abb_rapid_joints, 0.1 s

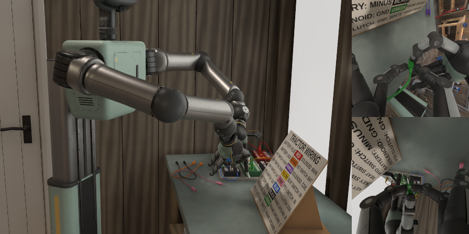R joints 77 11 -97 89 -41 -3 -42, 489 199 148, 1 64 -77, -91 -32 -27, 6, tips 0 -15 129, 23 94 137, 0 9 132, -23 92 138. L joints 95 70 -126 107 -23 29 -142, 484 217 162, 10 -76 -64, -13 -65 75, 10, tips 0 15 145, 23 -103 129, 0 -12 147, -23 -101 130. Torso joints 860. Base. Camera 825 -1216 606, -37 91 -19, 92 38 1
T_ROB_R: MoveAbsJ [76.8,10.6,-97.2,88.6,-40.9,-2.6,-42.4], vmax, fine, tool0;
T_ROB_R: g_MoveTo 5.6;
T_ROB_R: Set_thumb [0.0,-14.6,128.7];
T_ROB_R: Set_index [23.0,93.8,136.6];
T_ROB_R: Set_middle [0.0,8.7,131.5];
T_ROB_R: Set_ring [-23.0,92.3,137.7];
T_ROB_L: MoveAbsJ [95.4,69.6,-125.9,107.1,-23.4,28.7,-142.3], vmax, fine, tool0;
T_ROB_L: g_MoveTo 9.9;
T_ROB_L: Set_thumb [0.0,15.3,144.9];
T_ROB_L: Set_index [23.0,-102.7,129.1];
T_ROB_L: Set_middle [0.0,-12.3,146.6];
T_ROB_L: Set_ring [-23.0,-101.4,130.3];
Set_torso [859.7];
Set_base [0.0,0.0,0.0];

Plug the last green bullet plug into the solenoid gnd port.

T_ROB_R: g_MoveTo 0.0;
T_ROB_R: Set_thumb [0.0,-13.5,127.7];
T_ROB_R: Set_index [23.0,97.7,133.9];
T_ROB_R: Set_middle [0.0,6.6,130.5];
T_ROB_R: Set_ring [-23.0,97.6,133.2];
T_ROB_L: MoveAbsJ [95.4,69.6,-125.9,107.0,-23.5,28.8,-142.4], vmax, fine, tool0;
T_ROB_L: g_MoveTo 0.0;
T_ROB_L: Set_thumb [0.0,12.3,144.9];
T_ROB_L: Set_index [23.0,-103.2,128.5];
T_ROB_L: Set_middle [0.0,-8.9,146.7];
T_ROB_L: Set_ring [-23.0,-103.1,129.5];
Set_base [0.0,-0.1,0.0];
